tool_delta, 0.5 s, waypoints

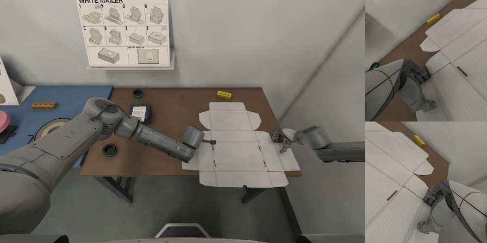R 514 758 433, 0 99 -11, 1 11 99, 60, tips 12 13 134, 25 90 136, 6 89 135, -11 89 131. L 58 758 434, 0 99 -11, 0 -11 -99, 60, tips 12 -13 134, 26 -91 136, 6 -88 136, -11 -90 132. Base. Head 0 52. Camera 778, 0 78 62, 100 0 0

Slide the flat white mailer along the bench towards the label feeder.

R578488502501500500499t500500500i500499500m500499500r500500500 L423510503499500500499t500500500i499501500m501499500r500500500 B500500500 E500500
